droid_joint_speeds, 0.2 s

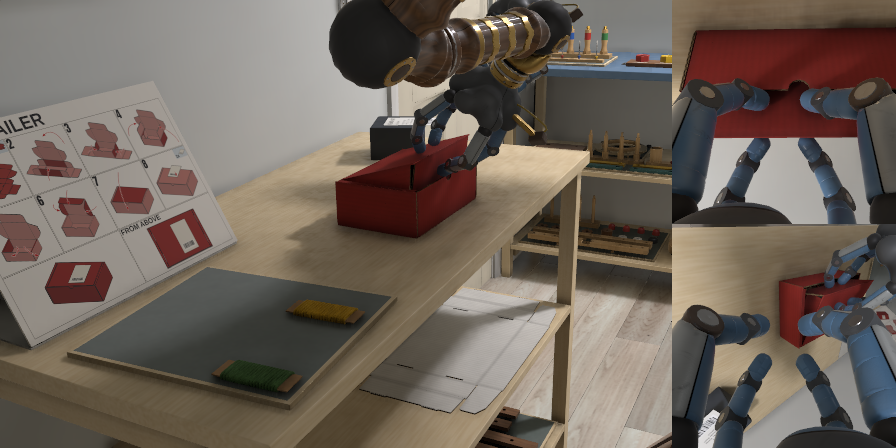R joints 90 78 -117 120 104 -53 -24, 467 -296 201, 3 64 -77, 73 51 46, 48, tips 0 -34 178, 34 0 179, 0 34 179, -33 0 179. L joints 30 50 -122 123 2 -97 54, 484 -41 111, 63 -4 -78, -50 74 -45, 57, tips 0 37 177, 36 2 177, -3 -40 178, -40 -2 177. Torso joints 504. Base. Camera -83 1254 485, 49 -81 -33, -86 -51 -5

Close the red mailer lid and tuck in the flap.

[0.00, 0.00, 0.00, 0.00, 0.00, 0.00, 0.00, 0.75, 0.000, 0.000, 0.000, 0.000, 0.000, 0.000, 0.000, 0.000, 0.000, 0.000, 0.000, 0.000, 0.04, -0.04, 0.18, 0.04, 0.35, -0.02, -0.13, 0.73, 0.000, 0.000, 0.000, 0.000, 0.000, 0.000, 0.000, 0.000, 0.000, 0.000, 0.000, 0.000, 0.000, 0.000, 0.000, 0.00]
